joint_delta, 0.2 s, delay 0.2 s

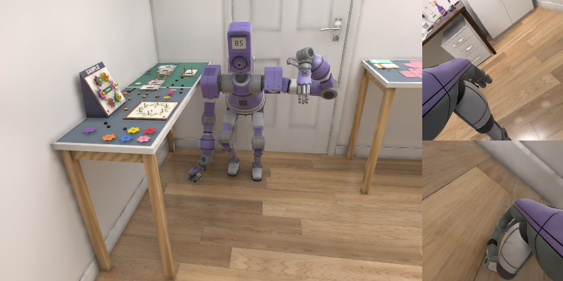R joints 24 10 -8 48 -51 -39 141, 172 -352 18, 0 3 -100, 7 -100 -3, 4, tips 18 33 106, 18 59 108, 6 45 65, -10 42 57. L joints 74 81 34 135 101 -112 44, 398 324 792, 0 0 -100, -100 0 0, 96, tips 15 12 123, 21 -106 124, 4 -106 125, -13 -107 122. Torso joints 24. Base. Camera 1901 162 1346, -86 -18 -48, -18 98 -5

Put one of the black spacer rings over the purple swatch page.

R500500500500500499500496t500503498i501497499m500500500r500499501 L500498500500499499499500 B509542500
